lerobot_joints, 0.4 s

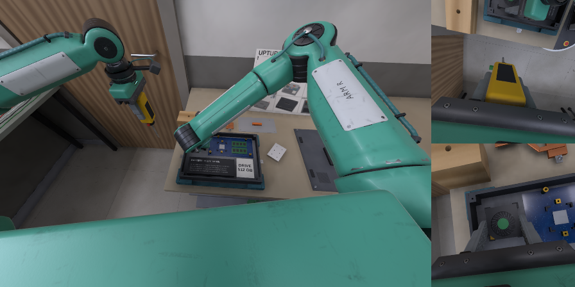R joints 100 4 -120 113 -120 75 -52, 500 29 38, 50 -9 -86, -17 -98 0, 57. L joints 93 47 -80 113 97 -99 -33, 524 202 226, 0 -2 -100, -99 16 0, 42. Torso joints 601. Base. Camera 127 -6 573, 56 -6 -83, -10 -99 0
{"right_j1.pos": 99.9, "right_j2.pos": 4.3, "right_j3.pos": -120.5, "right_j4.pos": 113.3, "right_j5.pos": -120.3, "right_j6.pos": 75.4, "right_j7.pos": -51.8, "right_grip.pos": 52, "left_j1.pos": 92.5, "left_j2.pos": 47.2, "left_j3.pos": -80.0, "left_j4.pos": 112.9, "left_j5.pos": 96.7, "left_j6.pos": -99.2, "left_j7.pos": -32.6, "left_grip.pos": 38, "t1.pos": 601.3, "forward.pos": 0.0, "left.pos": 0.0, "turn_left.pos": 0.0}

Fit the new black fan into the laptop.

{"right_j1.pos": 99.3, "right_j2.pos": 4.1, "right_j3.pos": -120.9, "right_j4.pos": 113.1, "right_j5.pos": -120.8, "right_j6.pos": 75.3, "right_j7.pos": -51.4, "right_grip.pos": 43, "left_j1.pos": 92.6, "left_j2.pos": 47.2, "left_j3.pos": -79.9, "left_j4.pos": 112.9, "left_j5.pos": 96.8, "left_j6.pos": -99.3, "left_j7.pos": -32.6, "left_grip.pos": 29, "t1.pos": 601.2, "forward.pos": 0.0, "left.pos": 0.0, "turn_left.pos": 0.0}
